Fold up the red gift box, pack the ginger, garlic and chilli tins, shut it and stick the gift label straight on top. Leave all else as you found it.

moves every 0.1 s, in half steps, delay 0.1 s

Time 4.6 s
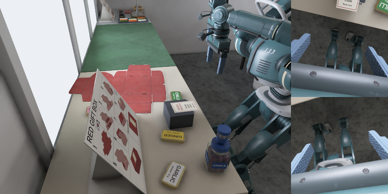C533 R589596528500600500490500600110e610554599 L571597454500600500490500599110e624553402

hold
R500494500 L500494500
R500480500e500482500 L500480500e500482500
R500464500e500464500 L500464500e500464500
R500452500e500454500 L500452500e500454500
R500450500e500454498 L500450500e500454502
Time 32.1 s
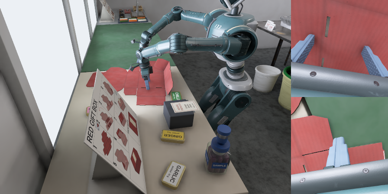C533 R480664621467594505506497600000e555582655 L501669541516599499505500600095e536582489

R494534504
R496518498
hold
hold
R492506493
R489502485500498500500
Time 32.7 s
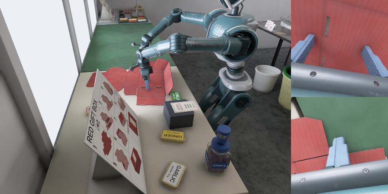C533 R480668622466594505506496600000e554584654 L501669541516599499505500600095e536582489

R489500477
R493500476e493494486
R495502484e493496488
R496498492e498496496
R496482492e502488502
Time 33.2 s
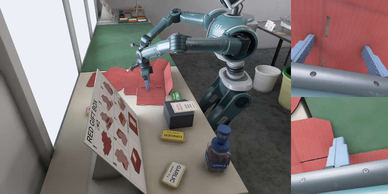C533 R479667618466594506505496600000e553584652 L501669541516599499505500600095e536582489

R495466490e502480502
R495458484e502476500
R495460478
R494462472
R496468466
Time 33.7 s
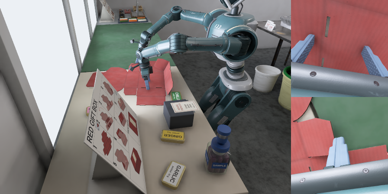C533 R478658616466594506505496600000e553578652 L501669541516599499505500600095e536582489

R495474458
R495482452
R494490442
R494498432
R493506422
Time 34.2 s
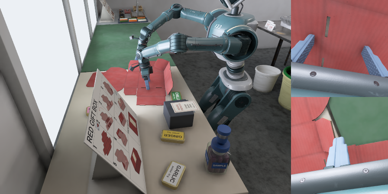C533 R478649606465594506506496600000e550575645 L501669541516599499505500600095e536582489

R491510426496498498500
R494508432488498499500
R496518436480496501500
R496530442480496501500
R495538450486498501500
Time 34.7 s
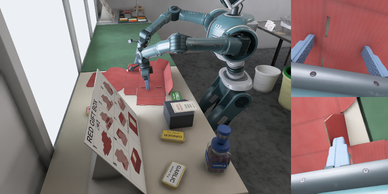C533 R477653587465594496503505600000e547579638 L501669541516599499505500600095e536582489

R494542460492498498500
R496544468e490520473
R497544480
R497536486
R496492496
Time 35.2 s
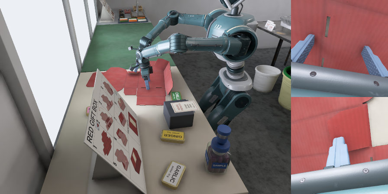C533 R477663579466593491502510599000e545585632 L501669541516599499505500600095e536582489

R496446502
R496418506
R496422506
R496454502
hold
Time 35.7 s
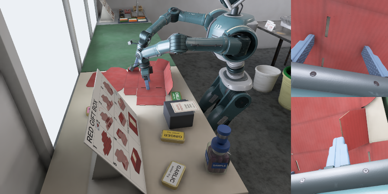C533 R477648579465593491502510599000e546577635 L501669541516599499505500600095e536582489

R496504500
hold
hold
hold
hold
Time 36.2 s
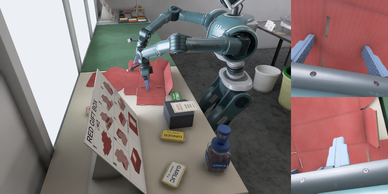C533 R477647579466593491502510599000e546577635 L501669541516599499505500600095e536582489

R494508500
hold
R494506500
hold
hold
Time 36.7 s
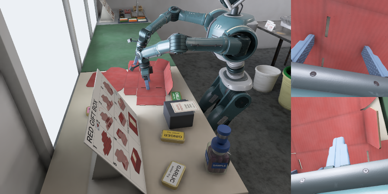C533 R476648579466593491502510599000e546577635 L501669541516599499505500600095e536582489

R535490512500500500540
R574478524500500500540
R594470532502500498540
R592474532504500494540e537454556
R590474537507502488540
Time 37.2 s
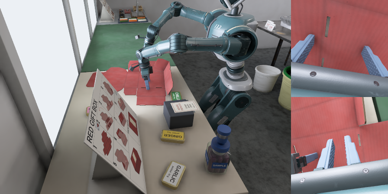C533 R494642585466594492502509600030e553568647 L501669541516599499505500600095e536582489

R591476541509502483540
R587484541511502481540
R576498537511500481540
R552534525509500485539
R529568510
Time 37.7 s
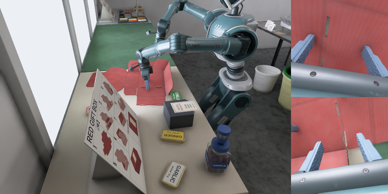C533 R515640593479598500504501600075e560564656 L501669541516599499505500600095e536582489

R514586503e483530491
R510586499
R506582500
R500572500
R488552501
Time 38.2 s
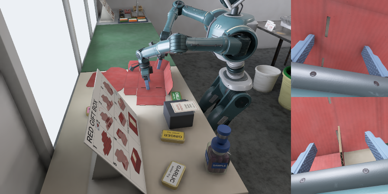C533 R518661594480598501504500600096e555573654 L501669541516599499505500600095e536582489

R478532501
R468520500
R462518500
R460522502
R464524502
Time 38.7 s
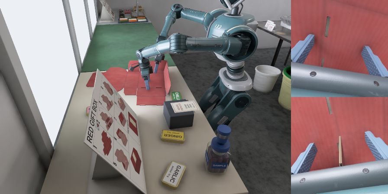C533 R511665594480598501504500600096e553577651 L501669541516599499505500600095e536582489

R478532501
R492540500
R502538502
hold
hold
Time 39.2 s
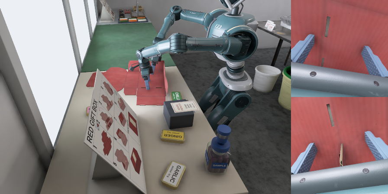C533 R507667594481598501504500600096e552579649 L501669541516599499505500600095e536582489

R506534502 L504486500
L504442500
L500402500
L502392500500500498494e513438485
L510400495500500500500e517436481
L521416489500500502486
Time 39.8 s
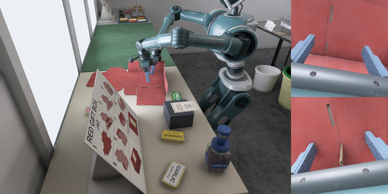C533 R507667594481598501504500600096e552579650 L502649540517599499505500600089e538569485

L537450480500500504500
L547480475500500506480
L552500473498500506500
L552502473500500506480
L552504473500500506500e525478456
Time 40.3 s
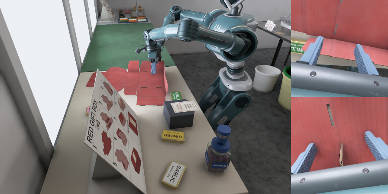C533 R507667594481598501504500600096e552579650 L514640534511599499505500600056e545561472

L552504473500498506481
L552504473498498506500
L552504473500500506480
L552504473500500506500
L552504473500500506483
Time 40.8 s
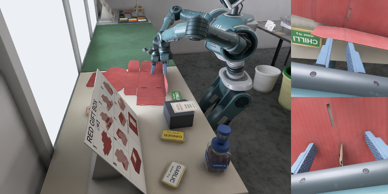C533 R507667594481598501504500600096e552579650 L528640527505600500505500600019e552557461

L552508473498500506500e528488468
L549520475498498504491e520500473
L531554480500498502500e501534476
L509588487500500502500e479568483
L487596491e472578494
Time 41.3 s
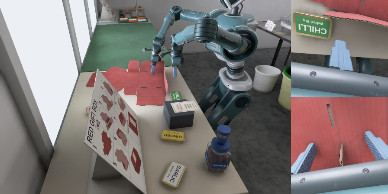C533 R507667594481598501504500600096e552579650 L540648521500600500504500600000e554563454

L467584490
L441552486
L423524483
L412504497
L415500517
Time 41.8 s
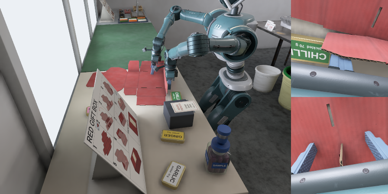C533 R507667594481598501504500600096e552579650 L528663517500600500504500600000e550573456

L422500541
L438502560e462504566
L457500577e463502576
L479500585e468504574
L505502586e476504566
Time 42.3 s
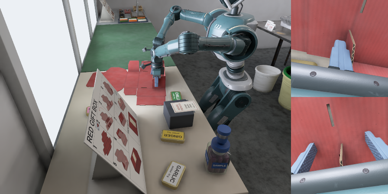C533 R507667594481598501504500600096e552579649 L512662531500600500504500600000e541574473

L529502580e482500559
L554502565e489496545
L561502548e494492532
L516496527e497494518
L461490510e497502512
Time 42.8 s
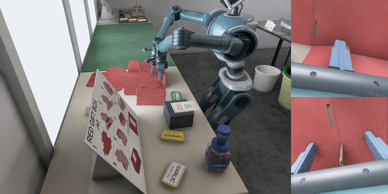C533 R507667594481598501504500600096e552579650 L522662548499600500504501600000e538573483

L424488499e496510508
L411488487e496514506
L402492474e498514502
L399494458500500504500
L410500437501500512500
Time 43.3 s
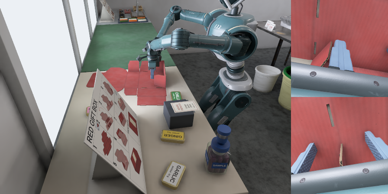C533 R507667594481598501504500600096e552579650 L502659545499600500504500600000e537576485

L421504421499500520500
L432508410498500526500
L438508408498500528500
L440510405498498528500
L442514407498498526500
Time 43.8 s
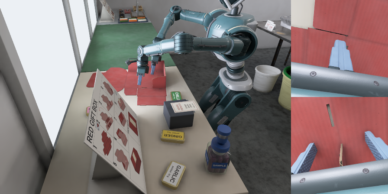C533 R507667594481598501504500600096e552579650 L483660523479598499504502600000e541577471

L453530427497500520500e512510467
L467546448499500514500e505516484
L480548475498500508500e500522496
L491538491e498522500
L498522502e498512502
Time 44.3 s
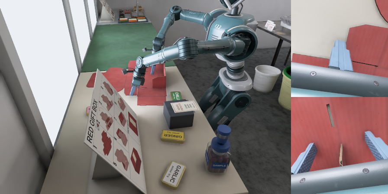C533 R507667594481598501504500600096e552579650 L474669509466594498503504600000e542581466

Le500500502
hold
hold
L502506504
L505500510500498498500
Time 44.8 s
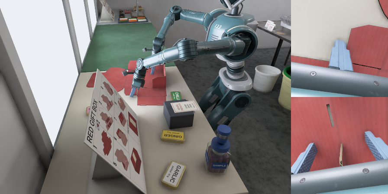C533 R507667594481598501504500600096e552579649 L474669509465594498503504600000e542581466

L505500518
L501500522
L499500514
L499496514
L499482514
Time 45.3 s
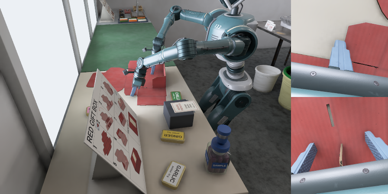C533 R507667594481598501504500600096e552579650 L475668511466594496502505600000e542580468

L501466516
L501456522
L502458526
L502464534
L502468540
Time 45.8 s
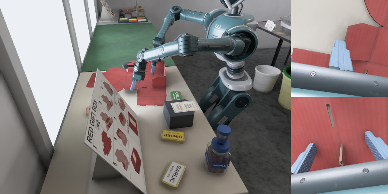C533 R507667594481598501504500600096e552579650 L475658514465594496502505600000e542575468

L503474546
L503482552
L502490562504502498500
L502500572
L498498570
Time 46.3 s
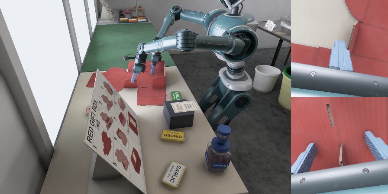C533 R507667594481598501504500600096e552579649 L476653526466594497502504600000e540573475

L500496570502500500500
L500506566510502499500
L500518564520504499500e493514518
L500530558520504499500
L497538550514502501500
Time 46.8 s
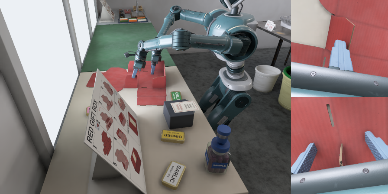C533 R507667594481598501504500600096e552579650 L477655543466594508504493600000e537576483

L496542540508502500500
L498544530
L497544522
L499534516
L498490506
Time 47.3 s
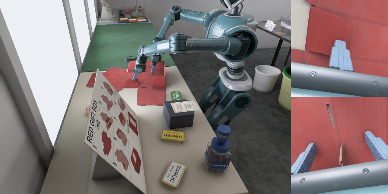C533 R507667594481598501504500600096e552579649 L477665551466594511505490599000e536583489

L498444498
L498418494
L500422496
L498454498
L496484500
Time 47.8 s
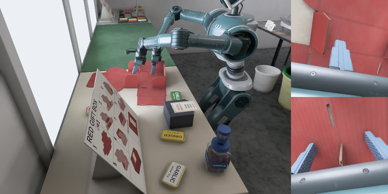C533 R507667594481598501504500600096e552579649 L477648550466593511505490599000e537574486

hold
hold
hold
hold
L496506500
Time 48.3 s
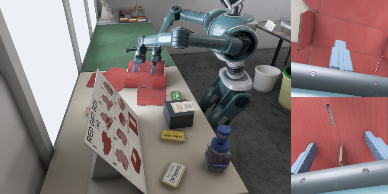C533 R507667594481598501504500600096e552579649 L477648550466593511505490599000e537574486

hold
L496506500
L496504500
hold
hold
L459520484
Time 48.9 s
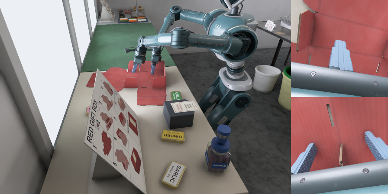C533 R507667594481598501504500600096e552579649 L476649550466593511505490599000e537575486

L422536469
L407546462
L413540459
L441528448
L474516439
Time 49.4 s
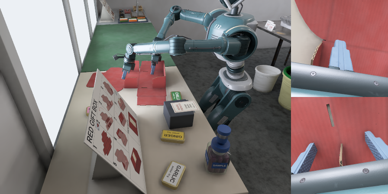C533 R507667594481598501504500600096e552579649 L457657540467594511505490599000e535587492

L505506452492498498500
L522500475482496495500
L528488494484498495500
L528478500492498496500
L532474502496500496500e507464482
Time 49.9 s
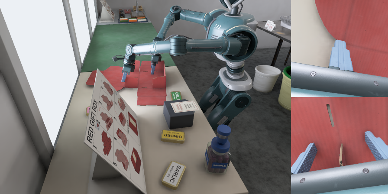C533 R507667594481598501503500600096e552579649 L462655533468595502503499600000e536582487

L534472504e507462482
L538472504
L546474503
L550482503
L552490505
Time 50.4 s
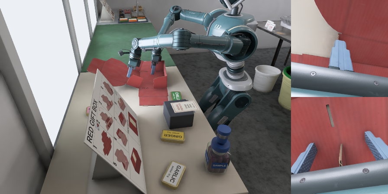C533 R507667593481598500502500600096e552579649 L472647533468595501503500600000e539573480

L556498505
L556506505500500496500
L554514503
L548522503
L542528503
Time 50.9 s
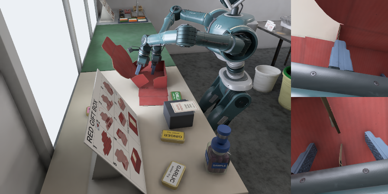C533 R507667593480598500502500600096e552579649 L485644533467594501503500600000e542568474

L538534504
L534538502
L528542500500500496500
L524544501
L520544501
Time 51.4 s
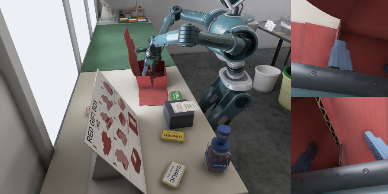C533 R507667593480598500502500600096e552579649 L495647534468595501503500600000e543567471

L508540500
hold
hold
hold
R500528506500502506460
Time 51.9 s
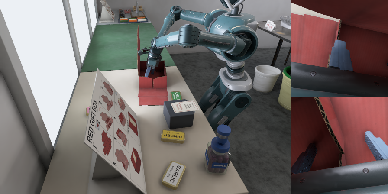C533 R507667593480598501503500600096e552579649 L497649534469595501503500600000e543568471

R496522504499500512460
R492516502499500514460e502498504
R490510501499498516460e502494502
R488504501501498518460 Le496504506
R488500501501498518460
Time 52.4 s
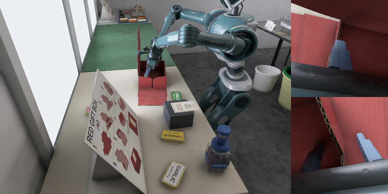C533 R506666594471596501502500600057e552577650 L497649534469595501503500600000e543567471

R488496499499496516460
R488494501499498514460
R490496501501498510461
hold
hold
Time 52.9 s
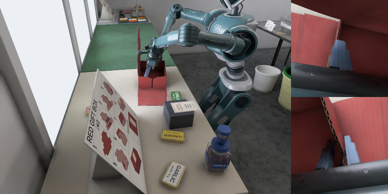C533 R504664594462592500500500600012e553576651 L496649534469595501503500600000e543567471

hold
hold
hold
hold
R498508500 L494520496
R498520502 L498498498
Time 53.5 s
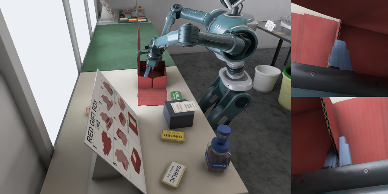C533 R504664593462592501501500600003e553576650 L496649534469595501503500600000e543567471

R498534502 L506476494500500500540
R498536504 L516472463500500500540
R498538504 L525486426500500500540
L526504406500500498540
L524510404500500496539e551504421
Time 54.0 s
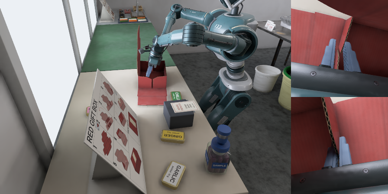C533 R504664593462592501501500600003e553576650 L501644524469595501503500600026e550565458

L516520405500498494500e550514429
L508530405498498492500e548538429
L502538406497498490500
L499540412497498490500
L499542414497498490500e537542458
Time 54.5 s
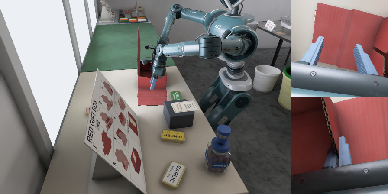C533 R504664593462592501501500600003e553576650 L505650499474597500502501600060e563572441

L499542412497498490500
L499540412498498492500
L499542416498498492500
L498552438498498492500
L498562462e502530496
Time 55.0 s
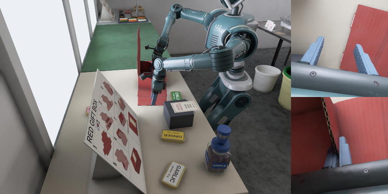C533 R504664593462592501501500600003e553576650 L506661476481598498501503600060e571581434

L495554484498500498500e496526500
L496538496e494520502
L496520502e496508502
hold
hold
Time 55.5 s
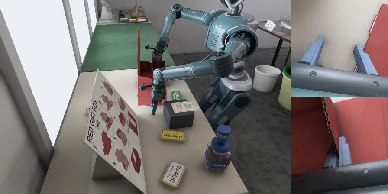C533 R504664593462592501501500600003e553576650 L506669473482598497501503600060e570584434

hold
R498536504490498501500 L488508507498502498500
R498536506484498501500 L483502513498504498500
R498536506486498501500 L481500523
L490498527
